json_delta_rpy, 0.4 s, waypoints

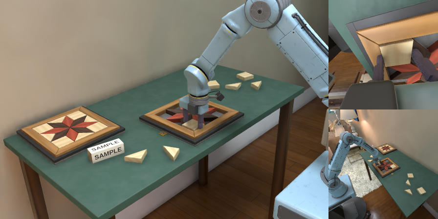R 554 89 40, 0 0 -100, 100 0 0, 57. Base. Camera -182 957 659, 65 -62 -44, -70 -71 -4

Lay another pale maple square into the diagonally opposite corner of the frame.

{"arm": {"position": {"x": 0.0, "y": 0.1, "z": 0.2}, "grip": 1.00}, "base": {"forward": -0.1, "left": 0.0, "turn_left": 0.0}}
